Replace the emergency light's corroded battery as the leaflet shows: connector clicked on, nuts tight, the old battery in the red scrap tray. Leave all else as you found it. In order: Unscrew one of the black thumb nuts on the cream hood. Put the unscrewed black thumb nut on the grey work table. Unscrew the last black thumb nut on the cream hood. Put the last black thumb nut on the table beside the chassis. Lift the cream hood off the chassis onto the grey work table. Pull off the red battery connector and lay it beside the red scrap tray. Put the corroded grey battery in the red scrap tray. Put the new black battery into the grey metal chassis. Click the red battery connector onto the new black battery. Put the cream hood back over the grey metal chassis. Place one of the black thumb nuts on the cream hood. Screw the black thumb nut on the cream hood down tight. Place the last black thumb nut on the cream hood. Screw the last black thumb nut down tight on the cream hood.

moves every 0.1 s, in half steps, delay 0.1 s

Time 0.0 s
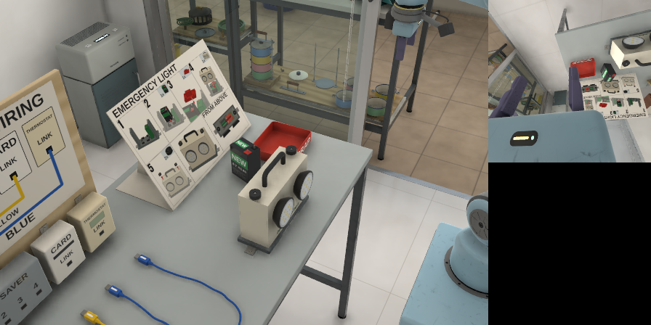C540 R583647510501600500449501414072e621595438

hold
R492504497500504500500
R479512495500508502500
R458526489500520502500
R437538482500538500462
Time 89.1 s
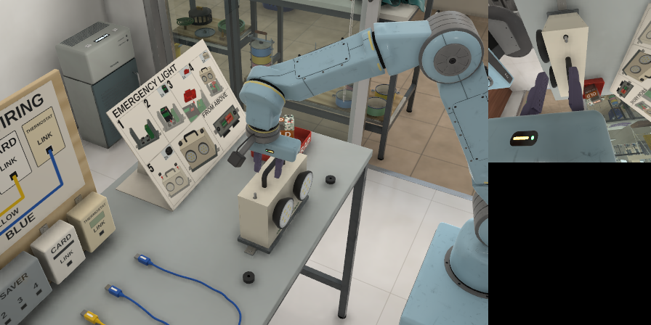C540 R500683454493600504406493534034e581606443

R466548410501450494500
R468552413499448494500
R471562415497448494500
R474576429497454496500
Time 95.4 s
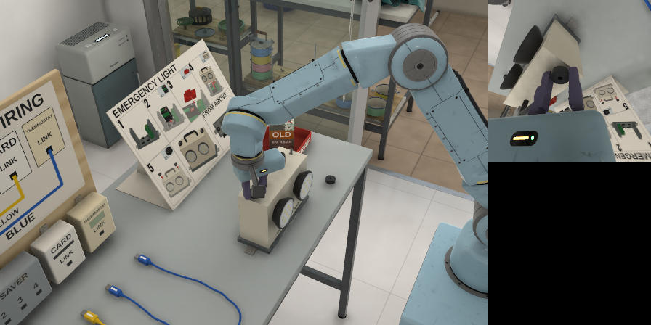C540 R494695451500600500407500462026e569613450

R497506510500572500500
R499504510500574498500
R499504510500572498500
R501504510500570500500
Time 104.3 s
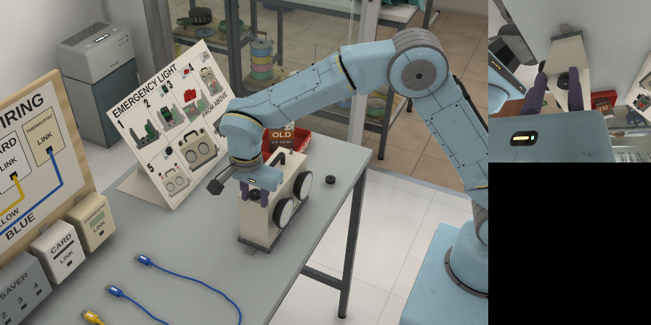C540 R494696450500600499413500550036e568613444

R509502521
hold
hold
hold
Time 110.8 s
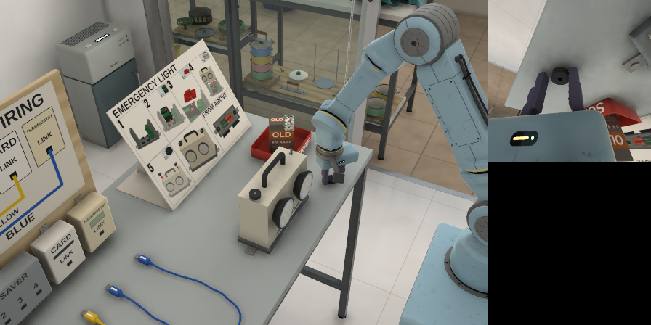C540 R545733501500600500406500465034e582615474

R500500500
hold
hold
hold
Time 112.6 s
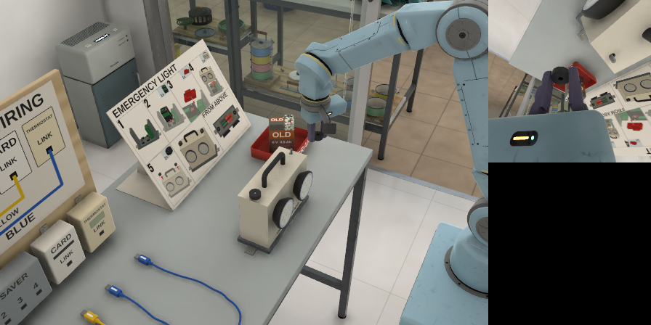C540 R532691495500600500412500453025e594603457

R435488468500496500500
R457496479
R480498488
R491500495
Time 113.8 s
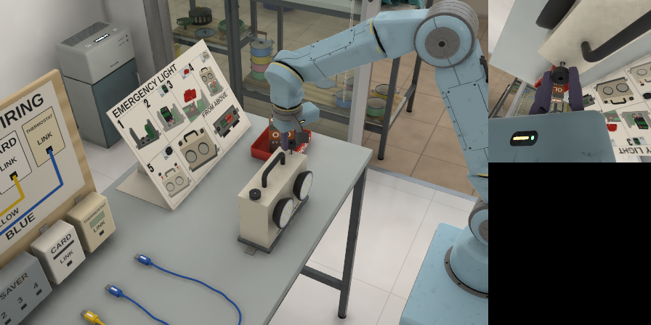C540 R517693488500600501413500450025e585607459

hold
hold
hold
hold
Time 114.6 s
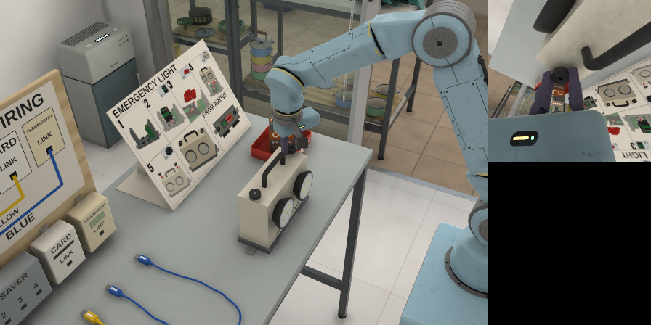C540 R517695488500600500411500454025e584608460

R497504510500566500500
R499504510500572500500
R499504510500574500500
R501504510500574500500
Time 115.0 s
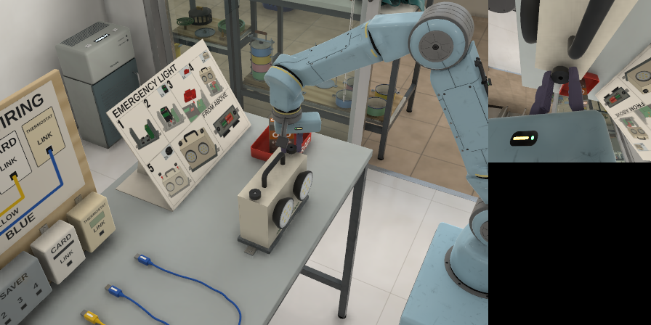C540 R517695490500600500400500502024e582608458

R501504510500570500500
R501504508500564500512
R499504506500540500500
hold
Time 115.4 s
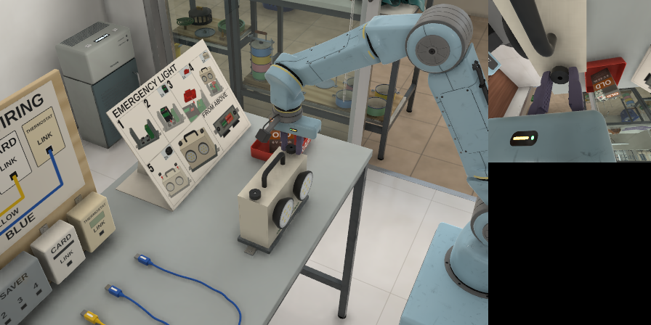C540 R518695491500600500411500545026e581608456

hold
hold
R498498500
R496498503
hold
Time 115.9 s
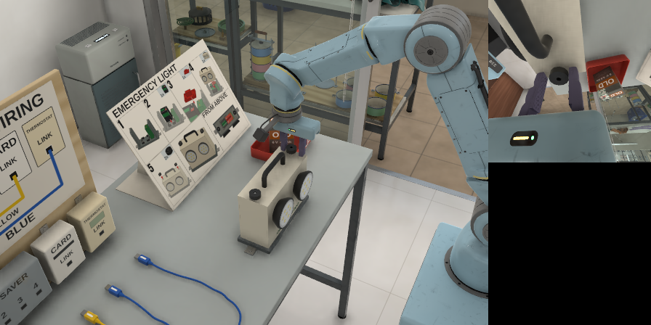C540 R517696491500600500413500550036e580608456

hold
hold
R509498505
R517498510
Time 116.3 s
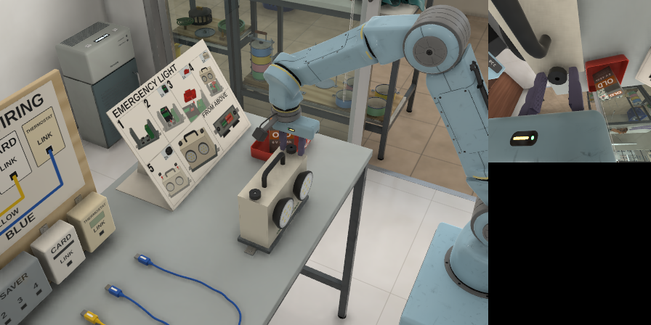C540 R517696492500600500413500550036e580608456

R522498511
R521500507
R524500501
R523500493
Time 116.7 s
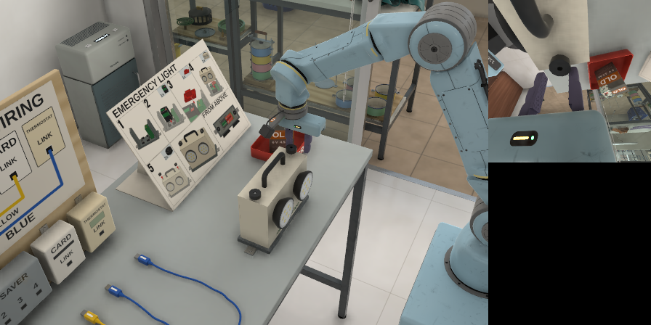C540 R522695494500600500413500550036e582607456

R520500485
R518500483
R512500480
R505500477
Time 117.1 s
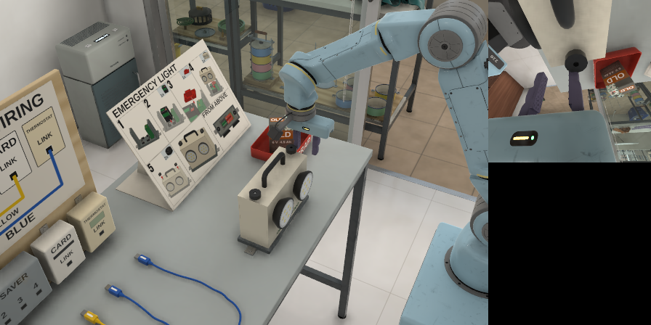C540 R526695491500600500414500550036e586605454

R497500474
R488500473
R485500476
R481500478
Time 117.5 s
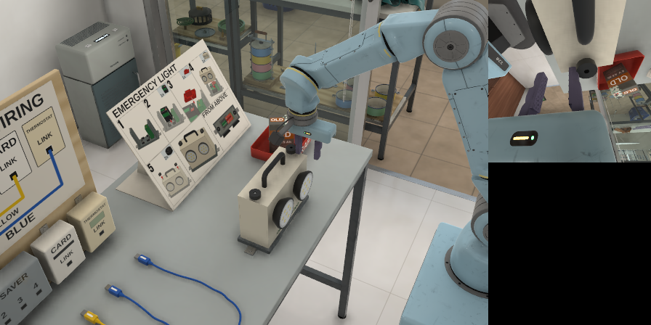C540 R526695487501600500414501550036e587604452

R476500485
R475500491
R472500502500500502500
R473500510
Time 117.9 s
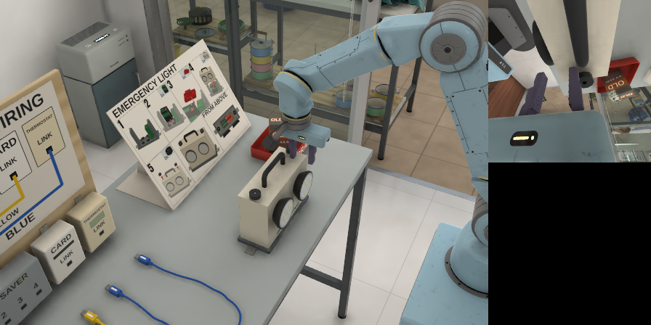C540 R522695483501600500414501550036e585605451

R478500515
R480500519
R487500524
R495500527
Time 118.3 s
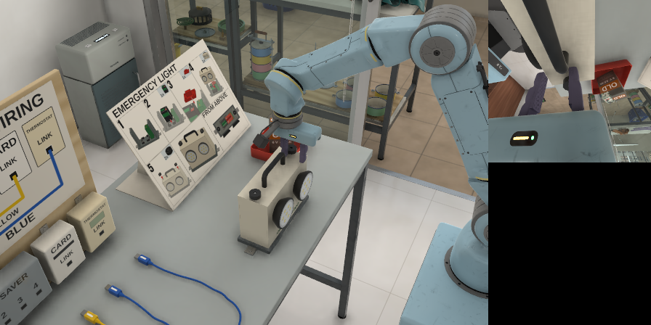C540 R517695485500600500414500550036e581607453

R506500527
R514500526
R515500524
R519502522
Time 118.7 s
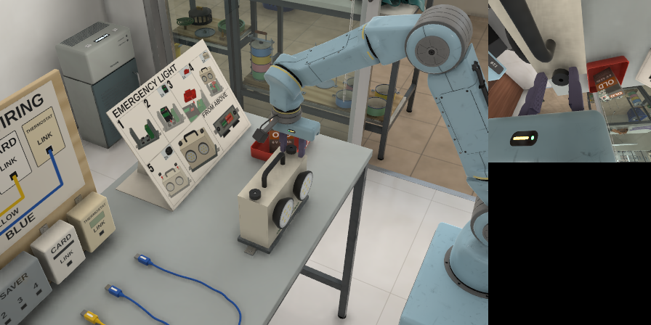C540 R517695491500600500414500550036e581608455

R520502517
R524500511
R524500501
R521500493
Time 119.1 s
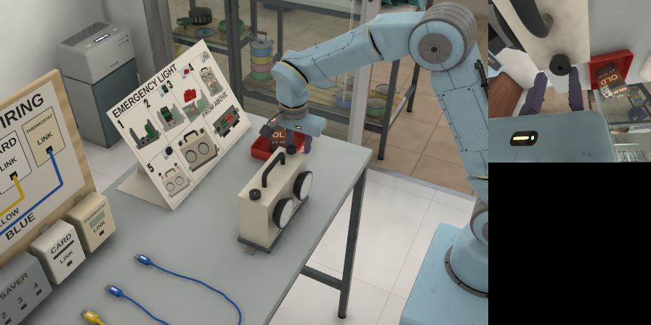C540 R522696494500600500414500551036e582607456

R520500487
R518500483
R512500480
R507500477
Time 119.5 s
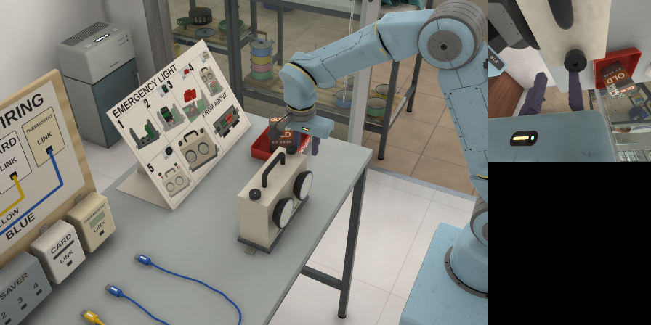C540 R526696491500600500414500551036e586605454

R499500474
R489500475
R483500478
R481500478
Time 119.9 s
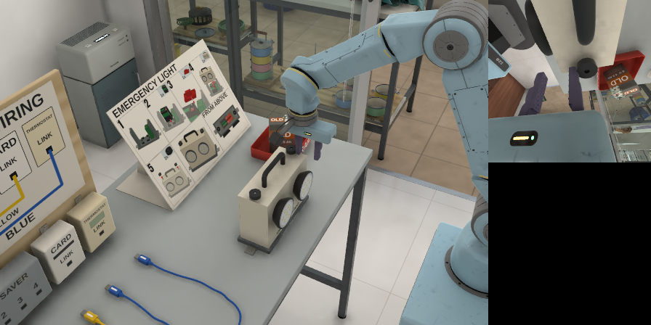C540 R526696487501600500414500551036e587604452

R478500485
R475500493
R472500502
R473500510
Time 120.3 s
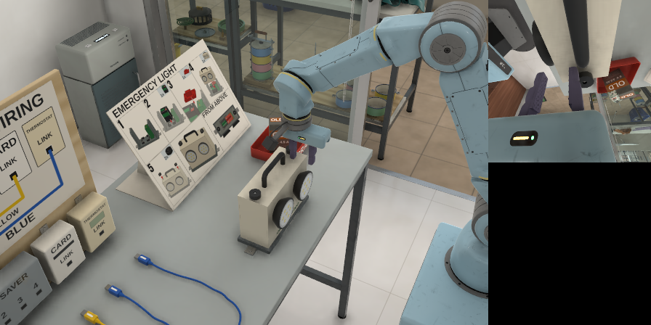C540 R522696483501600500414501551036e585605451

R478500515
R480500519
R487500524
R495500527
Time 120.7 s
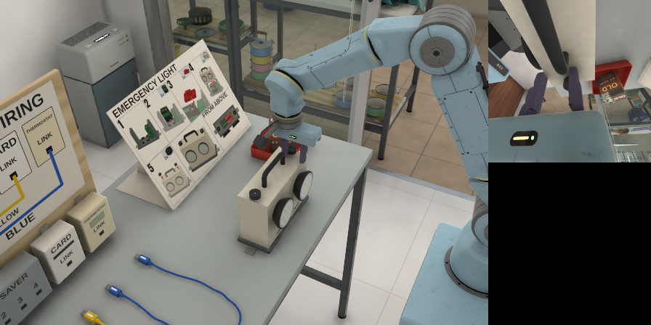C540 R517696485500600500414500550036e581607452

R506500529
R514500528
R515500524
R517500520
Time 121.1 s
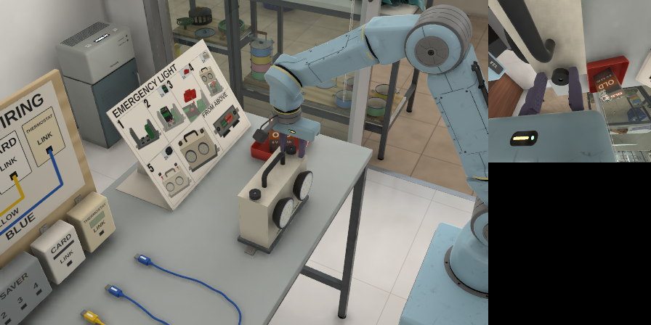C540 R518696491500600500414500550036e580608455

R520500515
R524500513
R527500503
R523500493
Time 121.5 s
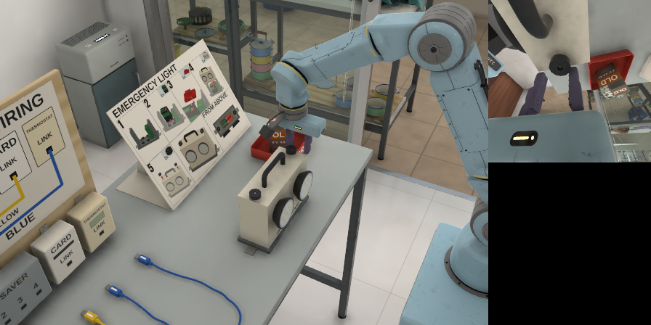C540 R522696494500600500414500551036e582607456

R520500487
R518500483
R512500480
R505500477
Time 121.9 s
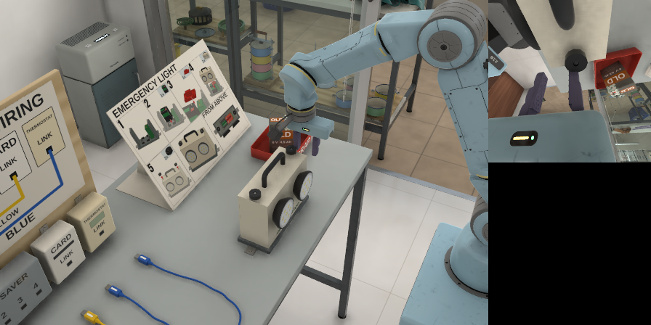C540 R526696491500600500414500551036e585605454

R497500476
R489500475
R485500478
R481500478e498502502
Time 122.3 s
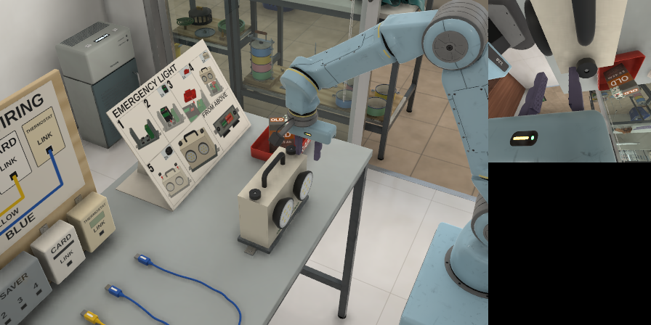C540 R526696487501600500414500551036e586605452

R478500485e495504505
R477500493
R472500500
R471500510
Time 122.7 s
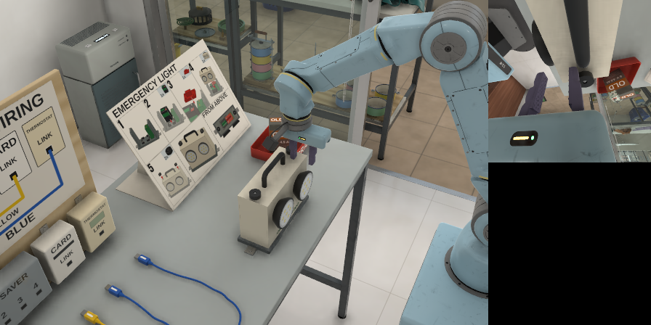C540 R523696483501600500414501551036e585605452

R476500515
R480500519
R489500524
R495500527
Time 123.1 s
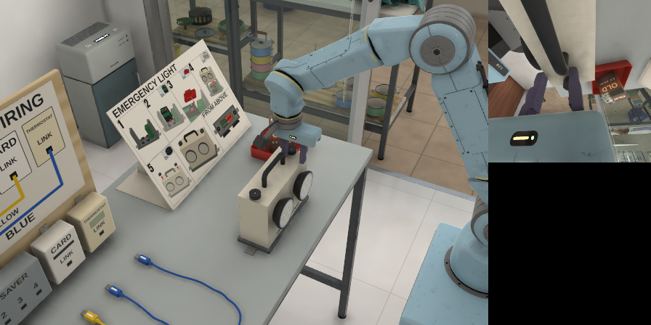C540 R517696485500600500414500550036e582607453

R506500529
R512500531
R512502529
R509502523
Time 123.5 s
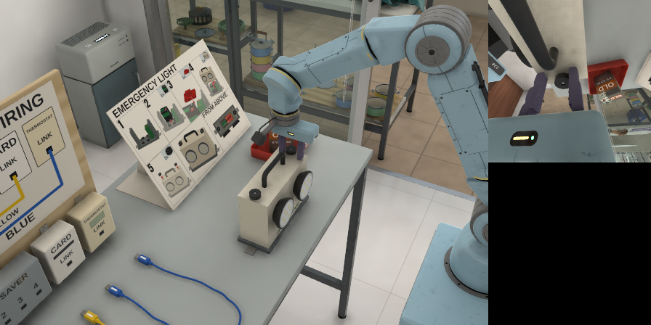C540 R516696489499600499413500550036e581608455

hold
hold
hold
hold
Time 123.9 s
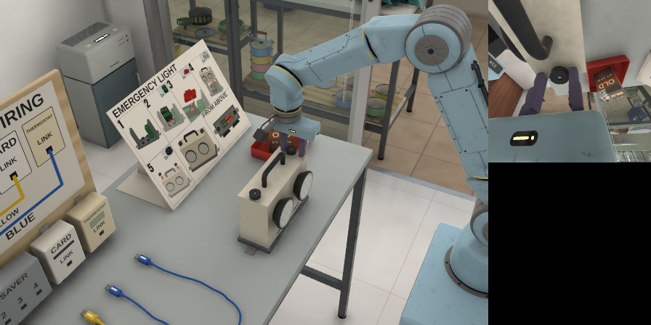C540 R517696491500600500414500550036e581608456

R500500500500516500497
R502498502500532500493
R504498501500538500500
R506500499500534500500
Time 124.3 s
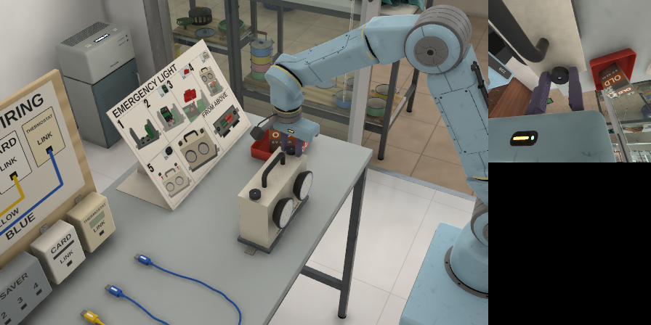C540 R518696491500600500420500560029e580608455

R504500499500522500500
hold
hold
R502500498500498500486
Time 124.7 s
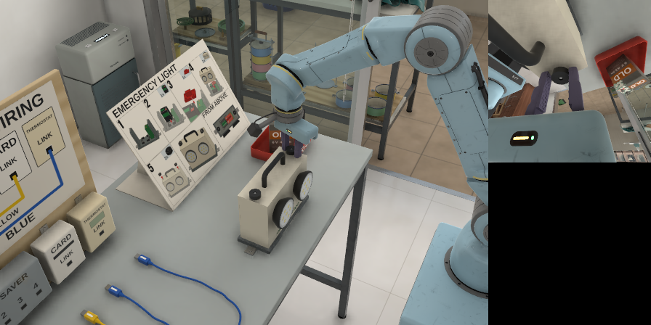C540 R518696491500600500432500573029e580608454

hold
hold
hold
R502500500500502500500
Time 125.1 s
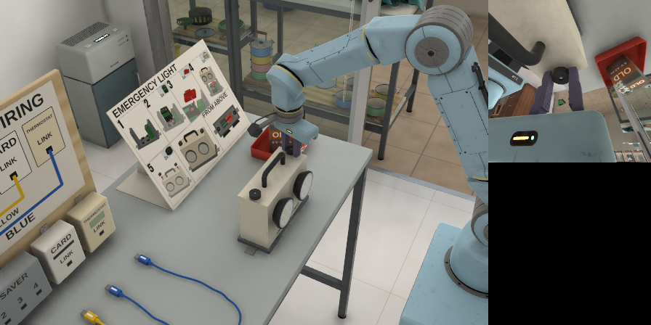C540 R518696491500600501431499573025e580608454

R502500500500514500500
R504500501498526500500
R504500501498532500500
R504500501500536500500
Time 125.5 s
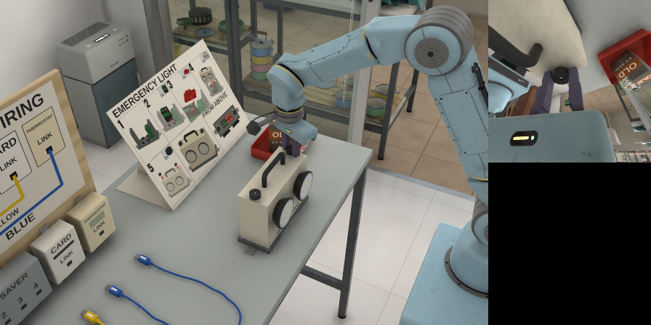C540 R518696491500600500441499580024e580608454

R504500501500536498500
R504500501498532498500
R504500499498522500500
R502500500
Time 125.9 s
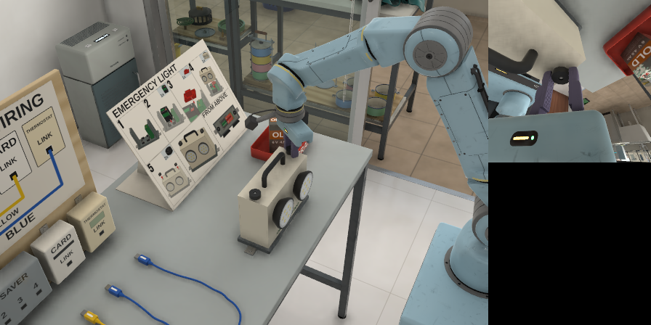C540 R519696492500600500460500592024e580608452

hold
hold
R502500500500504500510
hold
hold
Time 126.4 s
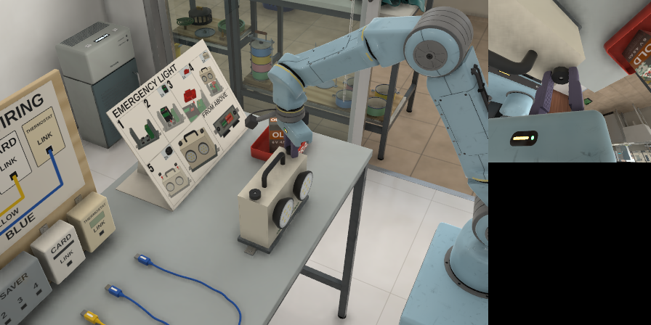C540 R519696492500600500462499592025e580608452

hold
R500494500
R499486504
R499464504
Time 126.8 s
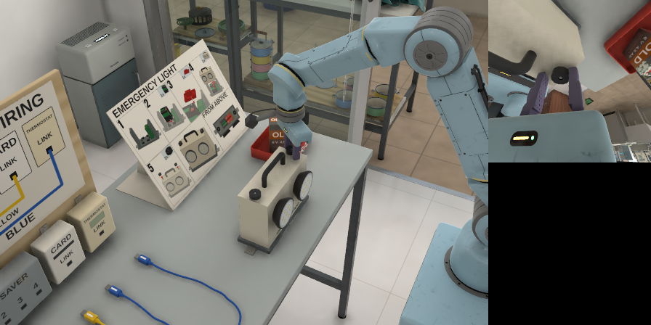C540 R519696492500600500463500593035e580608452

R501440504
R508422497500498500506
R520416487
R537424475500500500518
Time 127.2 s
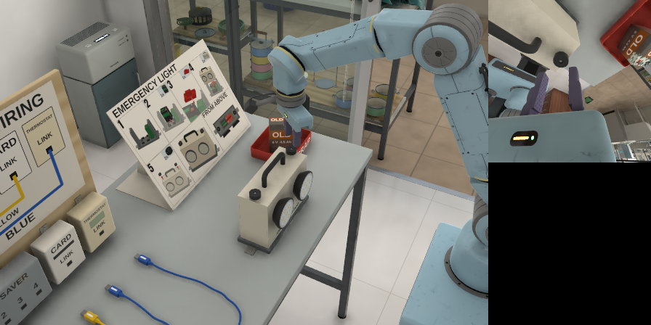C540 R520684492500600500463500593037e584606450

R552438467
R561448462500500498521
R563454461
R552464467500500500510
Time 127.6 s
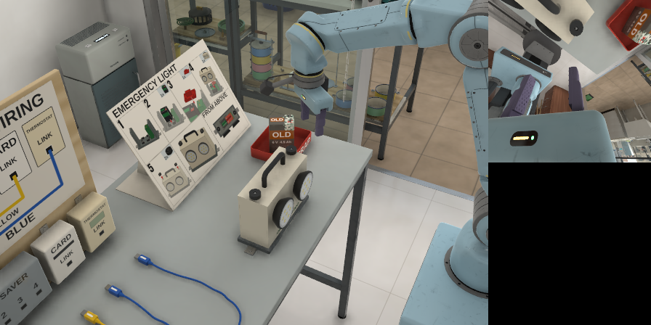C540 R530670486500600501463499593062e597600444

R537474477
R520486487
hold
hold
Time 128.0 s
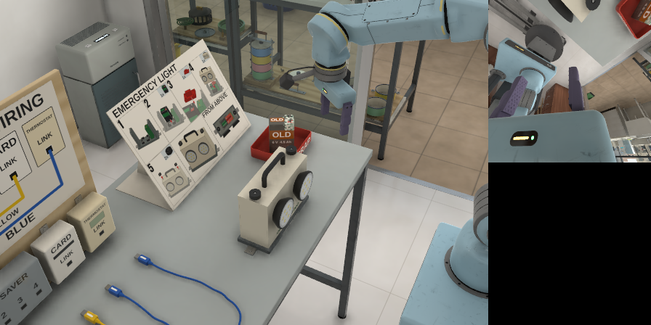C540 R539664481500600501463499593072e607597440

hold
hold
hold
hold
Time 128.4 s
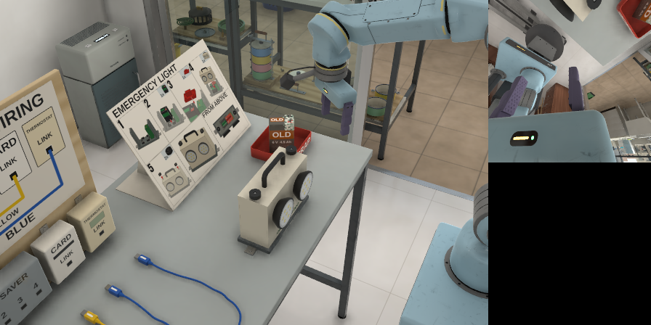C540 R539664480500600501463499593072e607597440

hold
hold
hold
hold
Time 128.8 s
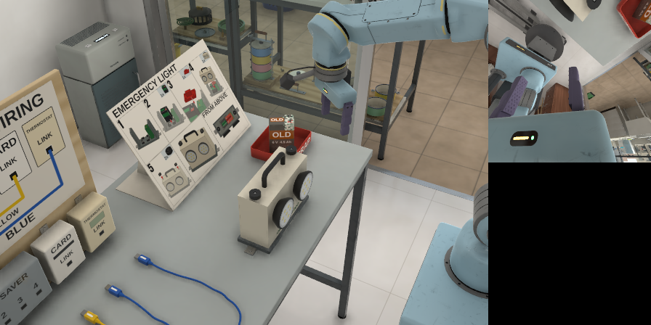C540 R539664480500600501463499593072e607597440

done
